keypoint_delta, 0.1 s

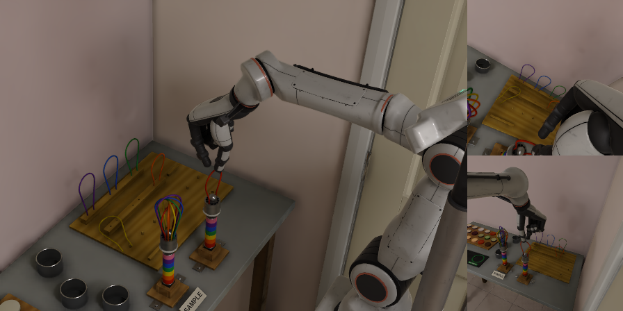R 20 1099 1334, 9 99 -7, -76 12 64, 2, tips 21 49 177, 22 84 179, 9 61 105, -14 57 94, -31 55 85. Base. Camera 1395, 4 63 78, 100 -6 0

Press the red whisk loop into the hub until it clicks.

R482503517516494485516498485t500501500i500500500m500500500r500500500l501500500 B500500500
